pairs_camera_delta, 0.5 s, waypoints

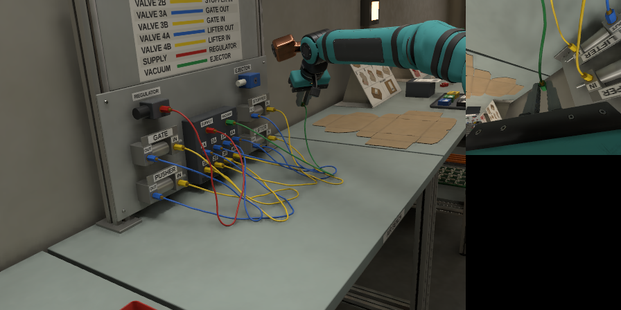R 218 -169 1394, -8 56 82, -97 15 -19, 14. Camera 472, -7 -95 -31

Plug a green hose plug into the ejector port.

position x=-89 y=-51 z=-99 rotation rx=-2.8 ry=-34.1 rz=-11.1 grip=-14
